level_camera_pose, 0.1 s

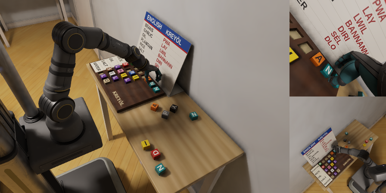R 43 694 839, 8 99 -13, 88 -1 48, 38, tips 13 14 104, 18 65 106, 3 64 106. Base. Camera 755, 0 69 72, 100 0 0
R511673460508599487588499548038t500500500i500500500m500500500 B500500500

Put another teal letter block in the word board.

R516670450508599487588499548037i500499500m500499500
